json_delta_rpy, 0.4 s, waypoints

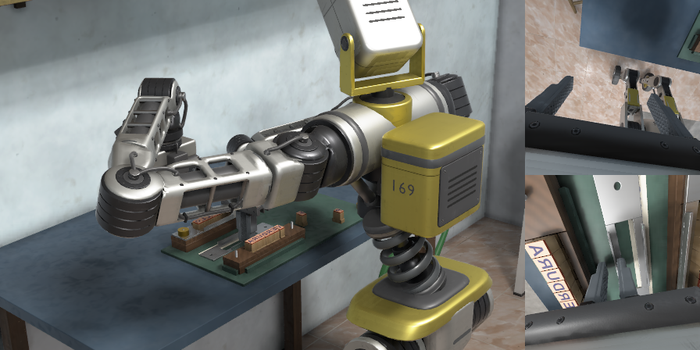R 456 -72 30, 0 -1 -100, 100 2 0, 16. L 287 295 272, 0 0 -100, 0 -100 0, 110. Base. Camera -811 1214 895, 64 -68 -37, -74 -68 -3

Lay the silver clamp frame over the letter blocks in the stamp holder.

{"right": {"position": {"x": 18.6, "y": 0.3, "z": 18.6}}, "left": {"position": {"x": 0.2, "y": 0.0, "z": -0.3}}}
